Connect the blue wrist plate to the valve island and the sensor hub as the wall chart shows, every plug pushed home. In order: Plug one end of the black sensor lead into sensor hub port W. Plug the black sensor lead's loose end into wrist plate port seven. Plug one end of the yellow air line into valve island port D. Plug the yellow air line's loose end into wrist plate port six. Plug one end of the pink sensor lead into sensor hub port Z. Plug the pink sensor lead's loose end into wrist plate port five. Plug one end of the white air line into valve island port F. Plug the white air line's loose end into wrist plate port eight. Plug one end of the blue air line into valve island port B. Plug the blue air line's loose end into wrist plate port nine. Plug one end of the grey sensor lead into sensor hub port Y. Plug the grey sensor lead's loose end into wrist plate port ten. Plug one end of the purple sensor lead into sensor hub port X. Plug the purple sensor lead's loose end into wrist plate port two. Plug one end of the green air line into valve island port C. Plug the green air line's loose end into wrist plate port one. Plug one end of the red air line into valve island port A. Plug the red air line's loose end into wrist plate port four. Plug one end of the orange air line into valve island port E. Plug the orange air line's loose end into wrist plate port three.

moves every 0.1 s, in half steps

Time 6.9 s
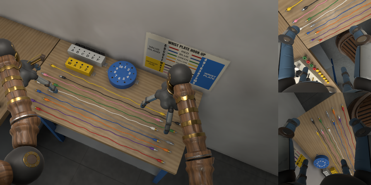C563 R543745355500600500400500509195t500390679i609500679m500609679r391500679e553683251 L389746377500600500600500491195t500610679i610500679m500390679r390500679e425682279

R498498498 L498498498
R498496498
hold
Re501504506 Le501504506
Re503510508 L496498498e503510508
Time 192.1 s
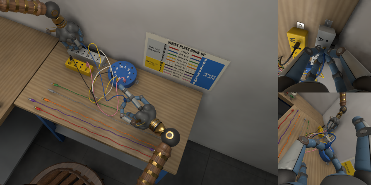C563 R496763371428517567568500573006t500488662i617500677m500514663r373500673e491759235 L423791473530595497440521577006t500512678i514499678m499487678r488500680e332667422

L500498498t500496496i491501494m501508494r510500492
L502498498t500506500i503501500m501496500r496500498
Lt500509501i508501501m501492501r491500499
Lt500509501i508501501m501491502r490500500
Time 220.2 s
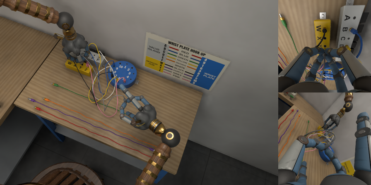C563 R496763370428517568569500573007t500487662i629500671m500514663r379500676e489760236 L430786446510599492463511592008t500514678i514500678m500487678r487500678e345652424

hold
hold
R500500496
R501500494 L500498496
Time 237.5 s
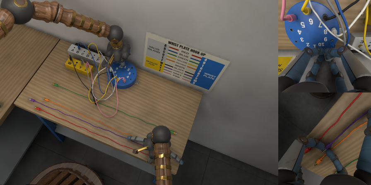C563 R535810323500600501542499591013t500487663i646500657m500520662r354500658e529733218 L486791449506599515407511464007t500514677i512499678m499487679r486500679e396666417

Rt500505500 L496524502
Rt500504501m500501501 L496524502
Rt500499500m500500501
Rt500503497i497500503m500494497r503500503 L496514500e506504497
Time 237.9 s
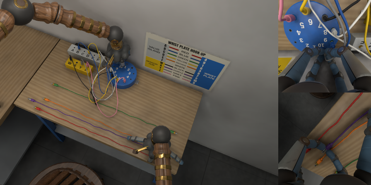C563 R535810323500600501542499591010t500490663i646500657m500520662r354500658e529733218 L486792449506599515407511464007t500514677i512499678m499487679r486500679e396667417

Rt500507494i494500505m500488493r507500506 L496508500
Rt500509493i492500506m500486491r507500506
Ri492500506m500488492r508500506
Rt500506495i492500506m500490494r508500506
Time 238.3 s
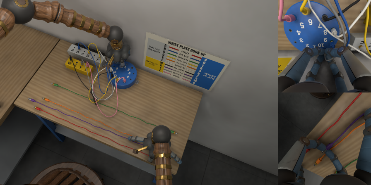C563 R535810323500600501542499591007t500491662i640500662m500518661r362500664e529733218 L486792449506599515407511464007t500514677i512499678m499487679r486500679e396666417

Rt500507495i492500506m500489493r508500506
Rt500507494m500488492r508500506 L498508500
hold
Rt500508494i492500506m501487491r508500505
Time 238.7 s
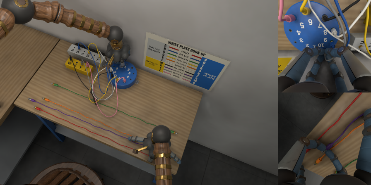C563 R535810323500600500542500591007t500492661i639500663m499518661r365500666e529733218 L486792449506599515407511464007t500514677i512499678m499487679r485500679e396666417

R498496500 L498504500t500489494i482501489m501520488r520500488
R498486500r508500505 L498500500t500496497i492501494m501509493r510500493
R498470500i492500505r508500505 Lt500505500i505501499m501496498r497500498
R496450500500500502500i492500505r508500505 L498500500t500507501i509501501m501492500r493500500
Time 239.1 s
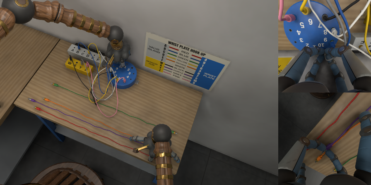C563 R535805323500600500542500591006t500492661i631500669m500518661r374500672e529732218 L486792449506599515407511464012t500516677i515500677m499485677r483500678e396666417

R496428502502500504500i492500505r507500504 L496498500t500508502i509501502m501491501r493500501
R496410504505498509500i492500505e524478503 Lt500507503
R497398506506498515500i491500505r503500501e528476505 L494494497t500506503i502500501m500498501r498500501
R497396510506500519500i492500504r502500501e523478511 L493482495t500506502r499500500
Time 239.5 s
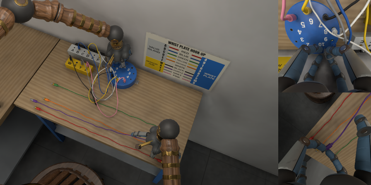C563 R534785324492600504541499591006t500492661i620500675m500518661r380500675e534728217 L487790449506599516407511464024t500521679i522500679m500478679r478500679e396665417

R497398512507500523500r503500501e535460508 L491466493t500505502
R494398513509498523500e546446505 L489450491500502498500
R494396513511498523500e537458508 L487438476500510496500t500508501i505500500m500495500r495500500
R495396511511498525500i498500501r502500501e538452506 L480430461501524494500t500509499i509500499m500490500r490500500
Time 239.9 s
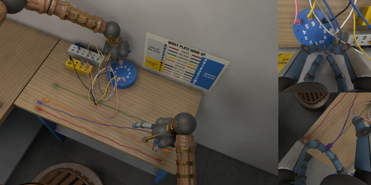C563 R533763327475596511540500591006t500492661i617500677m500518661r383500676e541719218 L484779445509598516406514470034t500529680i524500679m500476679r475500679e391656419

R494396513511498525500e542442505 L475428453501532494500t500501499i504500500m500495500r496500500
R496396514511498525500e531456510 L476432451503534494500t500503499i507500500m500493500r493500500
R496398514511498525500e520474516 L478438449503534494500t500508499i511500500m500490500r490500500
R496398514513496524500e516480516 L478446447501534494500t500514500i515500500m500485500r485500500
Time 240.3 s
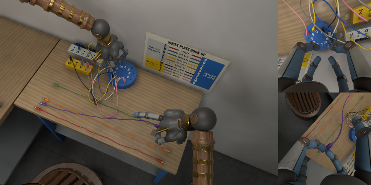C563 R532739330458589519539499592006t500492661i615500677m500518661r384500677e548710218 L480764434518597515402519495052t500537679i535500679m500465679r465500678e379642422

R494400515516494522500e516480518 L480454445501534494500t500516500i517500500m500483500r483500500
R494398515518492520500e516482520 L484464444501534494500
R494398513518492520500e514482522 L489476440501534494500
R494398513520490518500e513482524 L491486437501534492500
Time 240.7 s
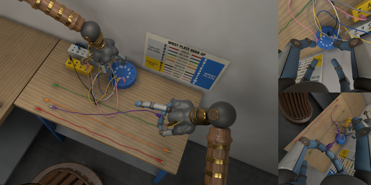C563 R531717333444579527534492594006t500492661i615500677m500518662r384500677e551705221 L478757421526596511405523522079t500550679i549500679m500451679r451500679e371635422

R494398515520490518500e515482526 L493494437501534492500
R494398515520490518500e515482528 L496500435501534494500
R492398515522490519500e515480530 L496502433501534494500
R494398513520490518500e513482530 L496506433503534492500
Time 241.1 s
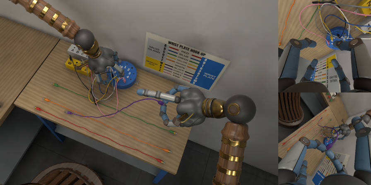C563 R530694337433566533528482594007t500492661i615500677m500518662r384500677e554700226 L478757406533594505416527546080t500550679i549500679m500450679r450500679e369634422

R492398513520490518500e514482536 L496506433503534492500
R492398515522490519500e514480536 L498504433501534494500
R492398517522490519500e512480538 L498504431501534494500
R494398515520490518500e511480542 L498504431501534492500
